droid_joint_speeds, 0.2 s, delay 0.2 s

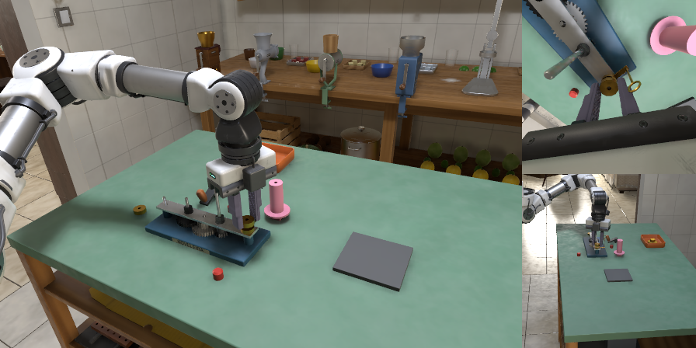R joints -24 112 83 118 67 86 -152, 560 -259 71, 0 1 -100, 84 -54 0, 27. Torso joints 567. Base. Camera 51 -495 458, 82 33 -47, 34 -94 -6

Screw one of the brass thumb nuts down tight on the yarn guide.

[0.01, -0.14, -0.08, 0.01, 0.09, 0.13, 0.99, 1.00, 0.000, 0.000, 0.000, 0.00]
